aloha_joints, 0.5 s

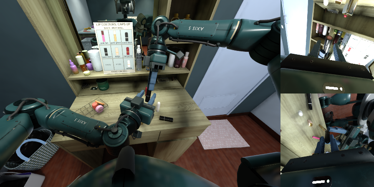R joints 113 29 -103 86 -44 94 148, 415 -89 977, -40 20 -90, -91 0 41, 18. L joints 74 20 -98 135 -16 -83 90, 397 -76 948, 84 -54 -8, 54 84 -2, 42. Torso joints 275. Base. Head -7 41. Camera 113 -10 1211, 75 -9 -66, -12 -99 0
[1.291, 0.346, -1.711, 2.349, -0.272, -1.443, 1.563, 0.38, 1.979, 0.514, -1.806, 1.508, -0.759, 1.638, 2.584, 0.17, 0.275, 0.000, 0.000, 0.000, -0.119, 0.720]

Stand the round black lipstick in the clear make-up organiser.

[1.291, 0.346, -1.711, 2.348, -0.272, -1.442, 1.564, 0.38, 1.979, 0.513, -1.806, 1.507, -0.759, 1.638, 2.584, 0.00, 0.275, 0.005, 0.018, 0.000, -0.119, 0.720]
